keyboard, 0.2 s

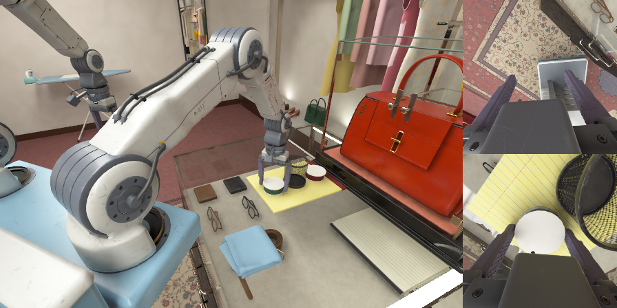R 127 521 655, 0 100 0, 88 0 -47, 80. L -421 336 714, 0 100 0, 92 0 -39, 80. Camera 1469, -2 51 86, 100 4 0

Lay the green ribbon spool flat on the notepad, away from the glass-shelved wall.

R> r17
